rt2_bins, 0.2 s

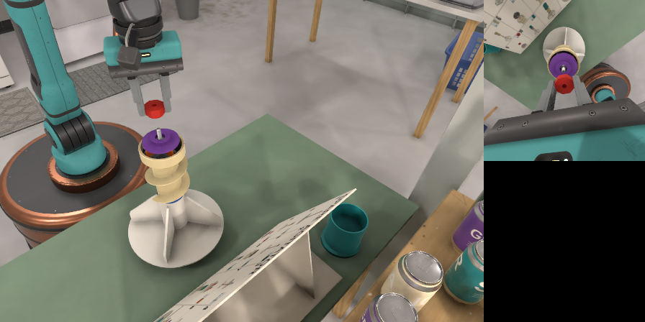R 695 -139 375, 0 0 -100, -65 -76 0, 33. Base. Camera 1092 -475 724, -39 61 -69, 84 55 2

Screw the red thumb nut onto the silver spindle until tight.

0 129 128 127 128 128 128 185 128 128 128
